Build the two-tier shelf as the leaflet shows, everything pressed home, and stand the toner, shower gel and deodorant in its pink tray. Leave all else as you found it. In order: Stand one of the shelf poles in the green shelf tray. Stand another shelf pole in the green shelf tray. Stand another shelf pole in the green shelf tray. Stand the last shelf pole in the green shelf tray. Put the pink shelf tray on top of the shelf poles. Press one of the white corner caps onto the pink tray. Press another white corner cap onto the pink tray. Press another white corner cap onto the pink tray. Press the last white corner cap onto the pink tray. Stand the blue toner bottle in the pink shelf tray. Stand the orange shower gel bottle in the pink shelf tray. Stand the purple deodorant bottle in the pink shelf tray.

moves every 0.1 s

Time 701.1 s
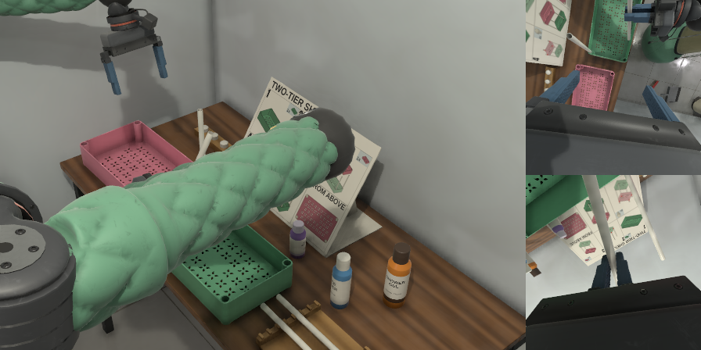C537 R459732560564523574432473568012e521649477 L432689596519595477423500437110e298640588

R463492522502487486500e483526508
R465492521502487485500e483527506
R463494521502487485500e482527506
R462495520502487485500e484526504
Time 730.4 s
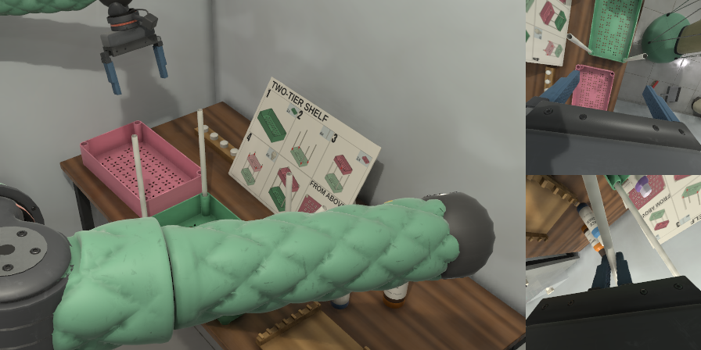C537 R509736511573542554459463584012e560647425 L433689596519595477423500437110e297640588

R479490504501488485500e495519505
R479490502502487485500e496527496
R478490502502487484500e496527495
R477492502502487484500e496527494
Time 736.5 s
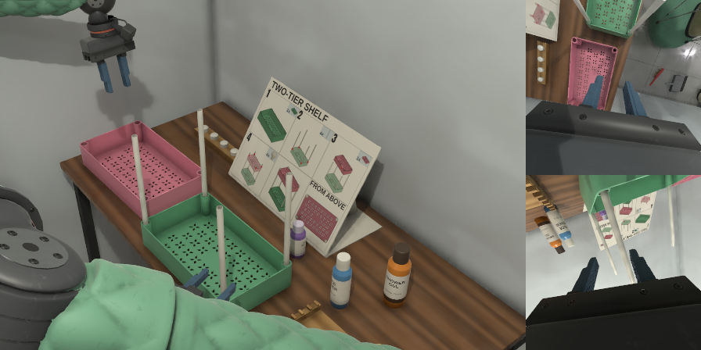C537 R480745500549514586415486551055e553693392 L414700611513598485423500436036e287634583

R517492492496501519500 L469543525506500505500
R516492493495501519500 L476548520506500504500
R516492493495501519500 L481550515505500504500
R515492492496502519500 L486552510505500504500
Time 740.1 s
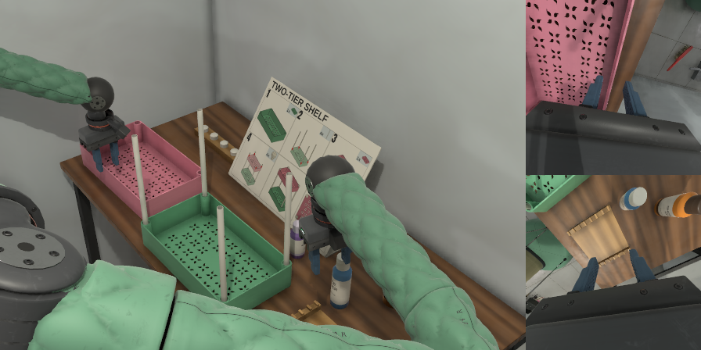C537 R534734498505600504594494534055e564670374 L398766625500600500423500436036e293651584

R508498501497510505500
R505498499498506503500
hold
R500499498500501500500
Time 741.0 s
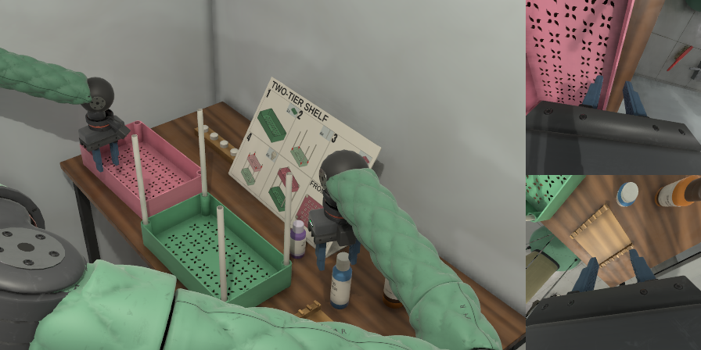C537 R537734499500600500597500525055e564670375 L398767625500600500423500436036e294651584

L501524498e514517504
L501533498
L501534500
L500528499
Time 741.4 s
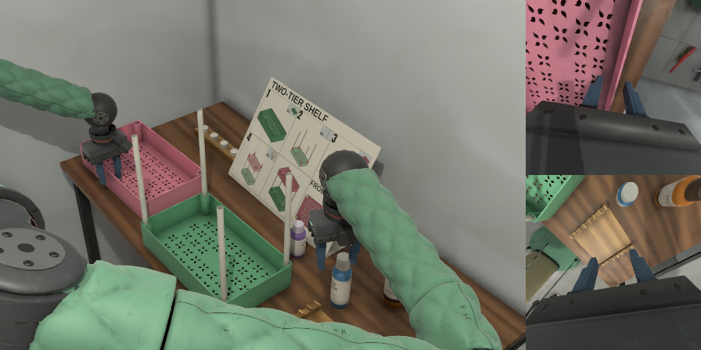C537 R537734499500600500597500525055e564670375 L399779625500600500423500436036e298658585

L500517499
L500507499
L500501498
hold
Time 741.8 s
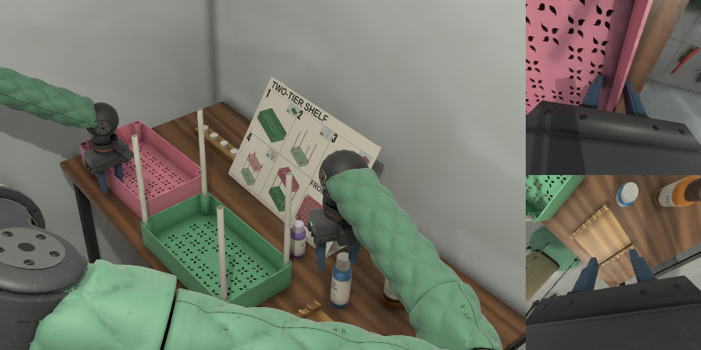C537 R537734499500600500597500525055e564670375 L399785625500600500423500436036e299661585

L499498499500500500464
hold
L500498499
hold
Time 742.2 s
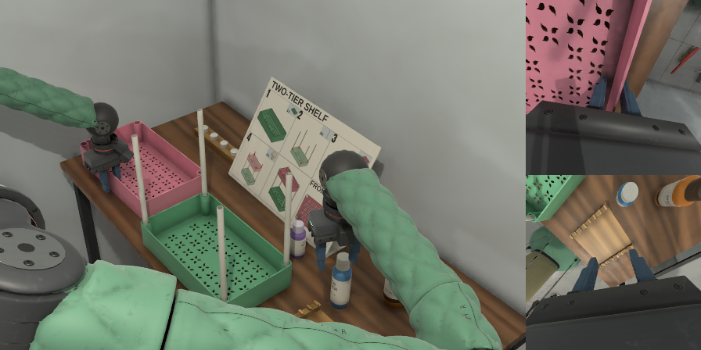C537 R537734499500600500597500525055e564670375 L399785625500600500423500436013e299661585

hold
hold
hold
hold
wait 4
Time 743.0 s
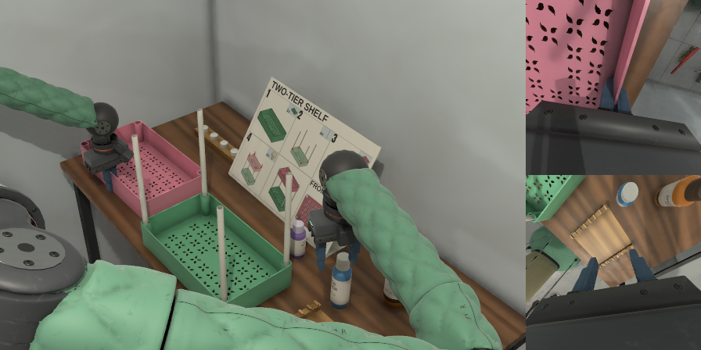C537 R537734499500600500597500525055e564670375 L399784625500600500423500436003e299661585

hold
L498484501
L497468502
L497451503
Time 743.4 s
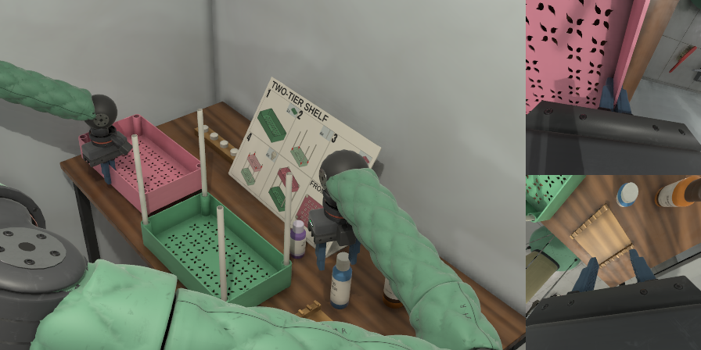C537 R537734499500600500597500525055e564670375 L398777626500600499423499436003e297658585

L498443502
L499439500
L500439500
L500440500
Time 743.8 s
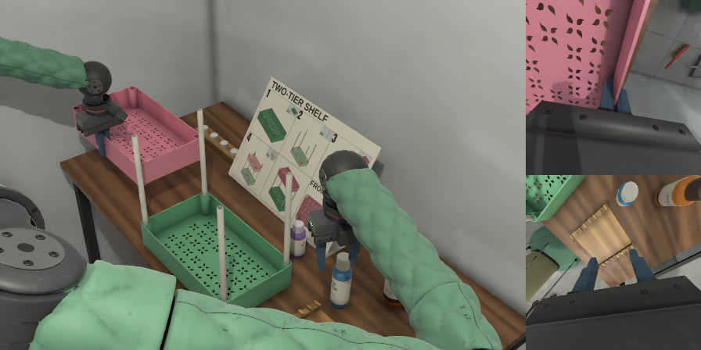C537 R537734499500600500597500525055e564670375 L398753626500600500423500436003e291646584

L500439500
L500441499
L499440500
L499440499
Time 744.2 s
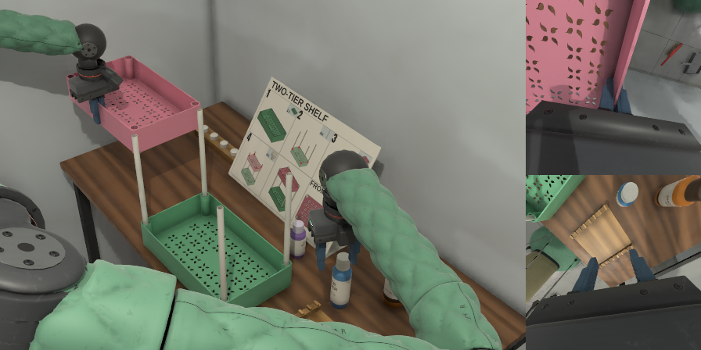C537 R537734499500600500597500525055e564670375 L397729627500600500423499436003e285636582

L500440499
L501440498
L503441495
L509448485
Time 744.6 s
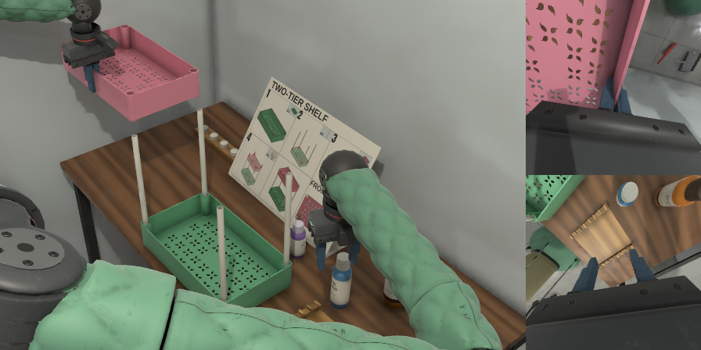C537 R537734499500600500597500525055e564670375 L398705625500600500423499436003e282630580

L516454474
L524470461
L529484454
L531495451
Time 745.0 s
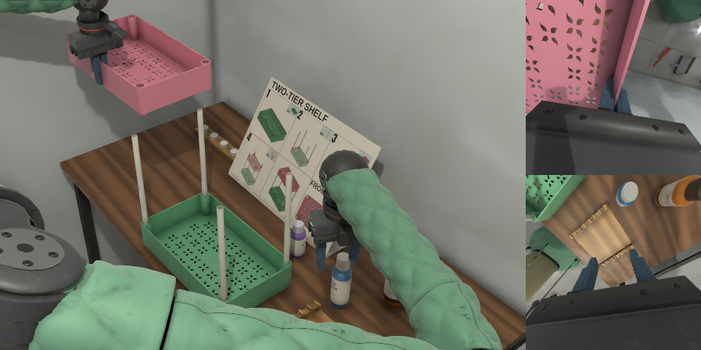C537 R537734499500600500597500525055e564670375 L408695609499600500423500436003e284631581

L532498449e524518515
L530498450e527518515
L531497449501501499500e529524515
L532498448e534530516
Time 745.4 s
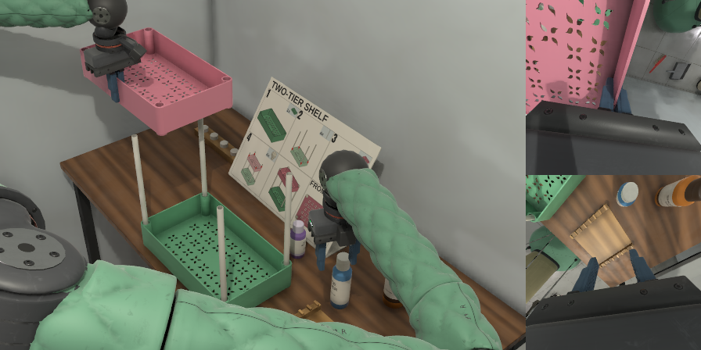C537 R537734499500600500597500525055e564670375 L421695589500600500423500436003e293638586

L531498449e538528516
L531498449
L532498449
L532498450500501499500
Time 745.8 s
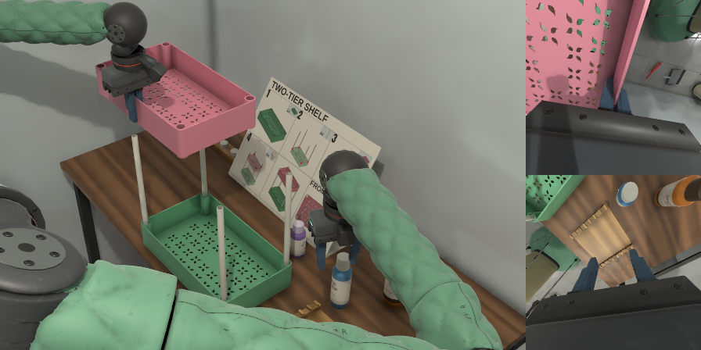C537 R537734499500600500597500525055e564670376 L434696569500600501423500436003e309649592

L531498451
L530498450
L529499450
L529500452500501499500e556526506
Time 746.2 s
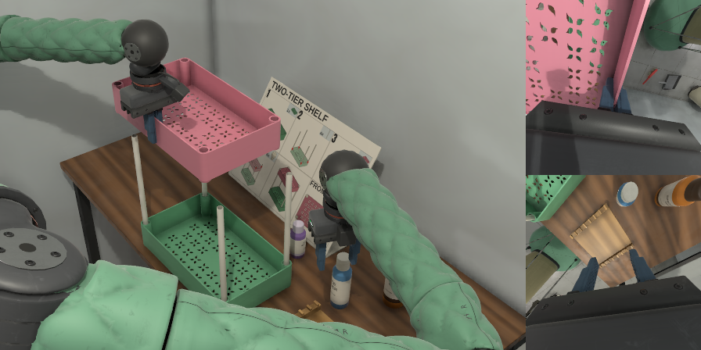C537 R537734499500600500597500525055e564670376 L447696549500600500423500437003e330661596

L525503459e549522503
L517510472e533518500
L508516485
L501512495
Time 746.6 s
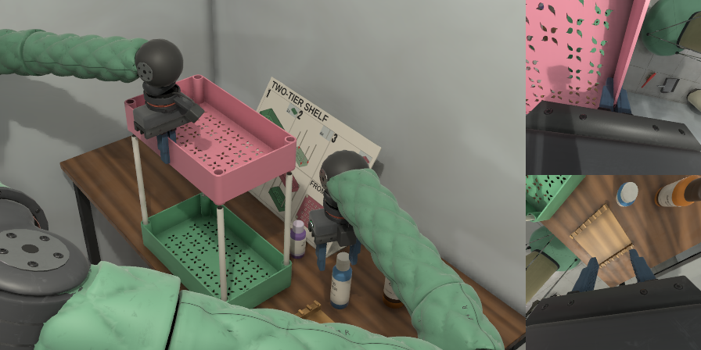C537 R537734499500600500597500525055e564670376 L453701540500600500422500437003e343668597

L499504498
hold
hold
L501498498501500499500
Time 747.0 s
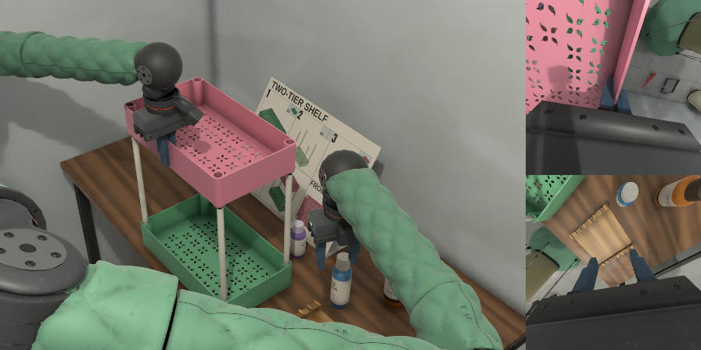C537 R537734499500600500597500525055e564670376 L453702540500600500422500437003e343669596

L501499499
L500501499
L500503499
L500503499
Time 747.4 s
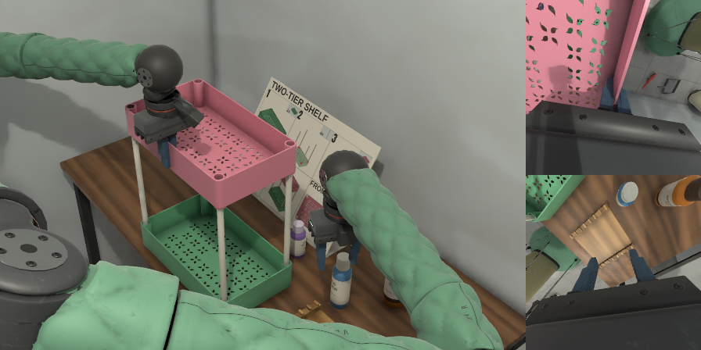C537 R537734499500600500597500525055e564670376 L453703540500600500422500437003e343669596

L501503499
L500503499
L500504498
L500504498
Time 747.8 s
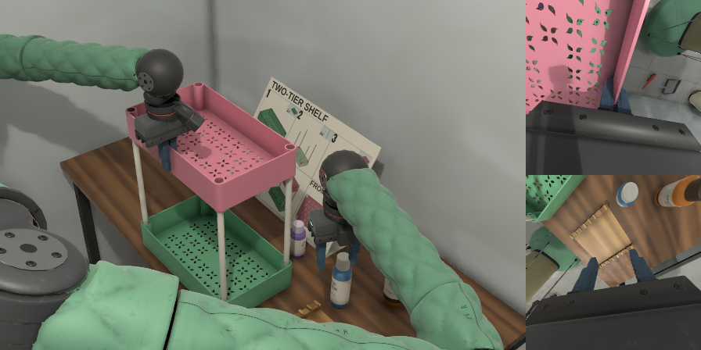C537 R537734499500600500597500525055e564670376 L453705540500600500422500437003e342670596

L500504498
L500504499
L500504499
L500504499
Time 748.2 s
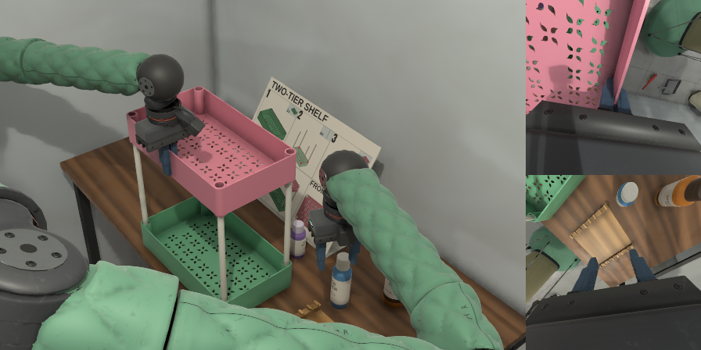C537 R537734499500600500597500525055e564670376 L453708540500600500422500437003e342671596

L500504499
L500503499
L500503499
L500505498
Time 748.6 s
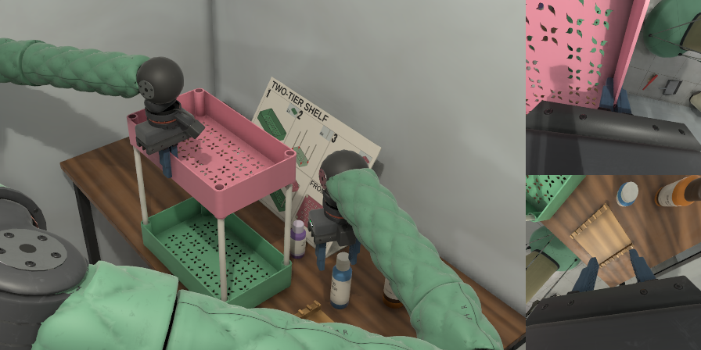C537 R537734499500600500597500525055e564670376 L453709540501600500422501437003e341671595

L500498499
L500498499
hold
hold
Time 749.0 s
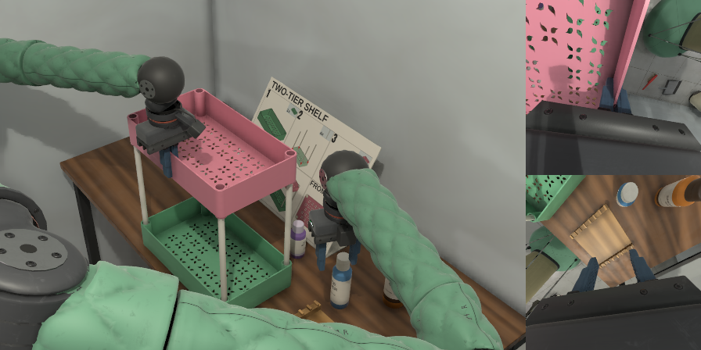C537 R537734499500600500597500525055e564670376 L453709540501600500422500437003e341672595

hold
hold
L499499498500500500533
hold
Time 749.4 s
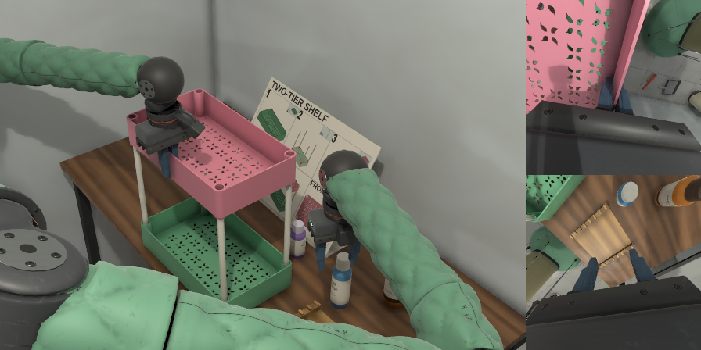C537 R537734499500600500597500525055e564670376 L453709540500600500422500437018e341671595

hold
hold
L500498499501500500500
L500488498
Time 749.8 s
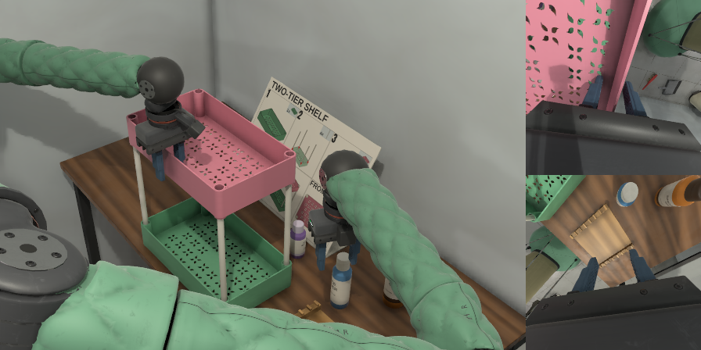C537 R537734499500600500597500525055e564670376 L453709540500600500422500437036e341671595

L500474498
L501459501
L501451505
L504458520499500500500
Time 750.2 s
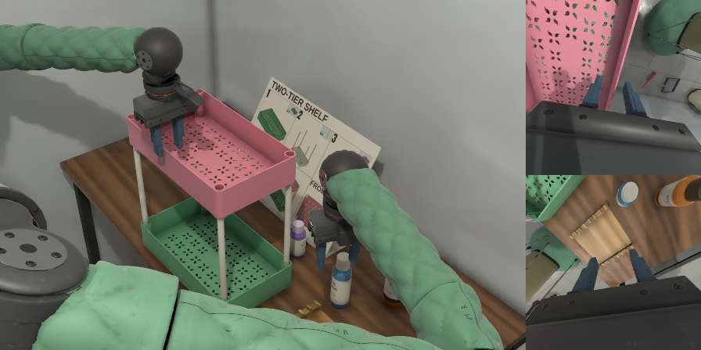C537 R537734499500600500597500525055e564670376 L454692542501600500422501437036e344666597

L508477539499500499500
L511490551498500499500
L512495556
L512496556499501499500
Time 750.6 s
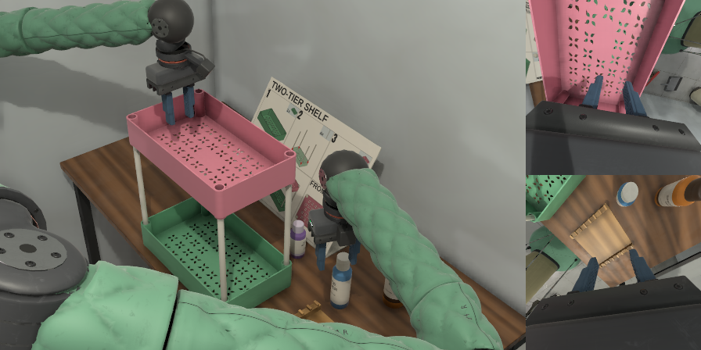C537 R537734499500600500597500525055e564670376 L458689563502600498422500437036e340661598

L512497555499501498500
L512496554
L512496553499500498500
L512496555
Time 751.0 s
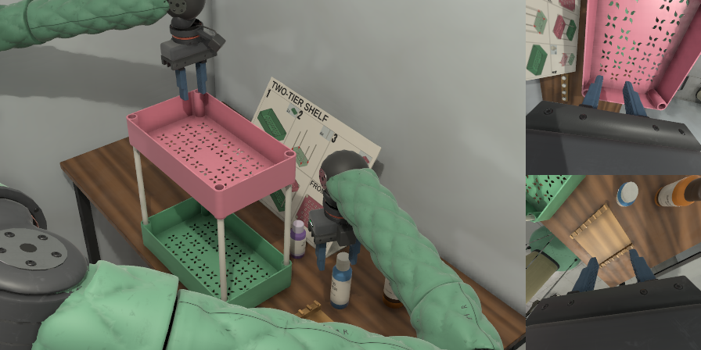C537 R537734499500600500597500525055e564670376 L463688586504600495421500438036e338659598

L512497555499500499500e512496503
L512498555499501499500e516498503
L512498554
L512502554500500498500
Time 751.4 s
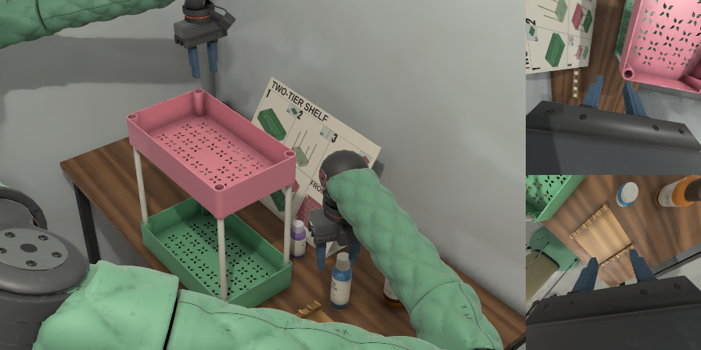C537 R537734499500600500597500525055e564670376 L468687610505600493421499439036e341658599

L512506554500500498500
L512512552499500499500
L512516551499500499500
L511524549
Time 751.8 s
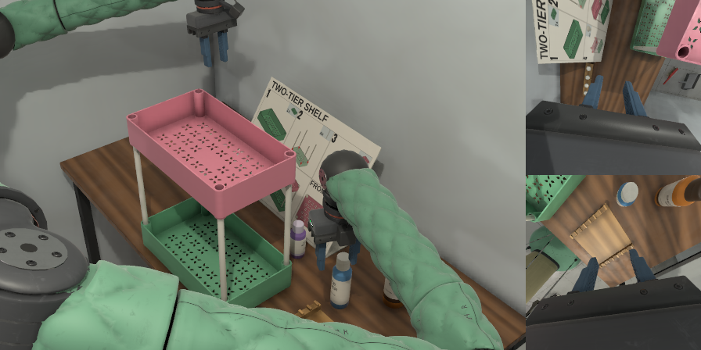C537 R537734499500600500597500525055e564670375 L473693632507599490421499439036e349659600

L510530545500501499500
L509536540500501499500
L508540537e530512497
L507545530501500499500e529513496
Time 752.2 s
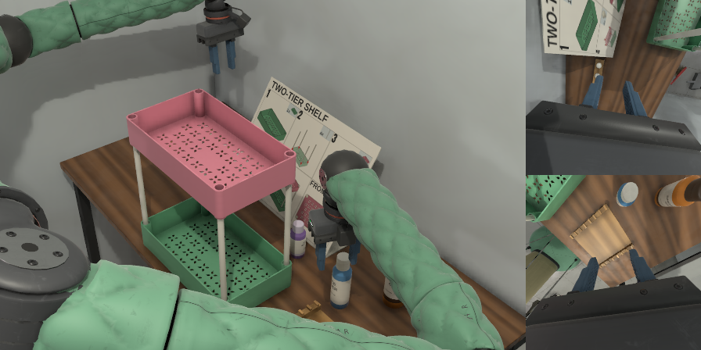C537 R537734499500600500597500525055e564670375 L477709649508599489420499440036e357663599

L506548526501500499500e530516495
L505552521500500499500e531520493
L504554518e531521492
L504555513e531521491
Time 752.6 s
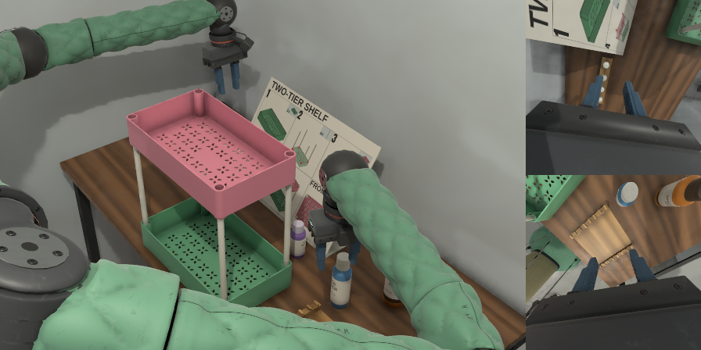C537 R537734499500600500597500525055e564670375 L478731659509599488420499440036e365669597

L503557510e531522490
L502556507e531522489
L501556504e532523487
L501556501e533523486
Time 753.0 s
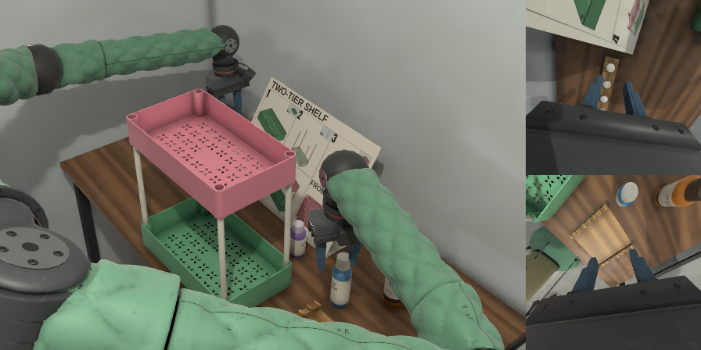C537 R537734499500600500597500525055e564670375 L479754662509599488420500440036e372677594

L501556499e534523485
L500548498e533520486
L500537498e531515487
L499521498
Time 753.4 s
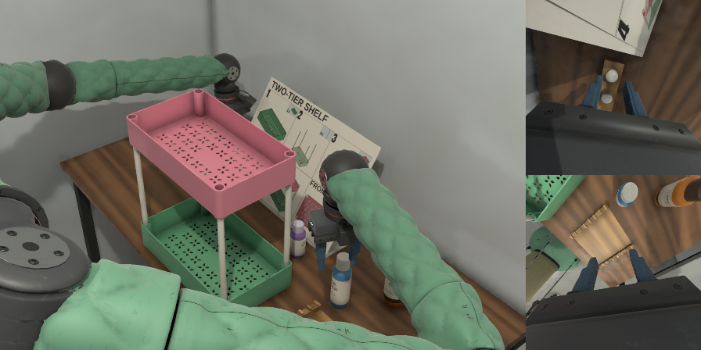C537 R537734499500600500597500525055e564670375 L480773662509599488420500440036e380685589

L499508498
hold
hold
L503505498
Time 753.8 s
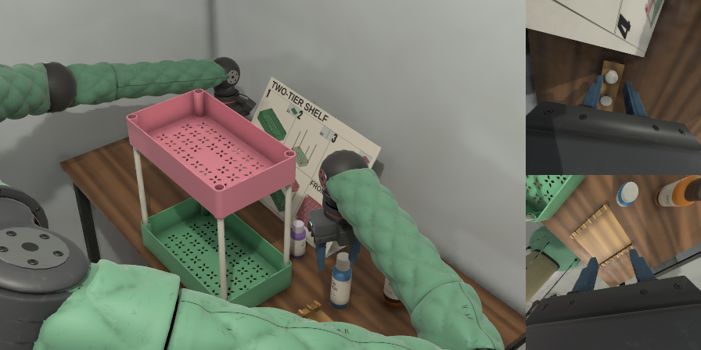C537 R537734499500600500597500525055e564670375 L479774662509599488420500440036e380686589

L506512497
L505515496
L501511498
L499506498
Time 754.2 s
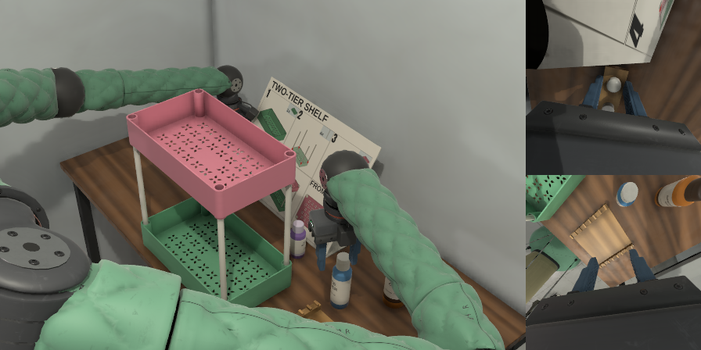C537 R537734499500600500597500525055e564670375 L481781662509599488420500440036e385688587

hold
hold
hold
L499497499500500500464
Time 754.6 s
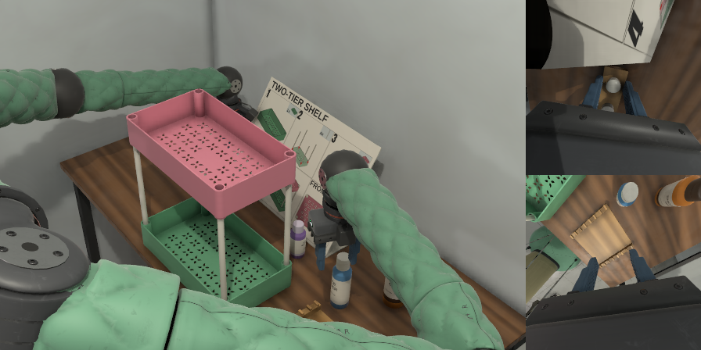C537 R537734499500600500597500525055e564670375 L481781662509599489420500440036e385688587

hold
hold
L500498498
hold
hold
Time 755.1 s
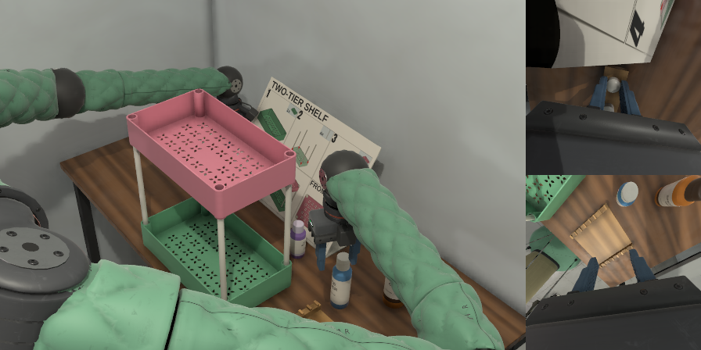C537 R537734499500600500597500525055e564670375 L481781662509599488420500440022e385688587

hold
hold
L499484498
L499469498
L499453499500500499500
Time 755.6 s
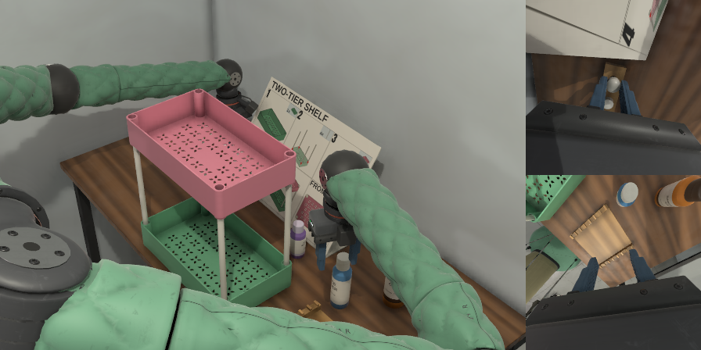C537 R537734499500600500597500525055e564670375 L481774662509599489420500440022e382686588

L500446498
L500439499e497478510
L500440499e501477510
L500441499
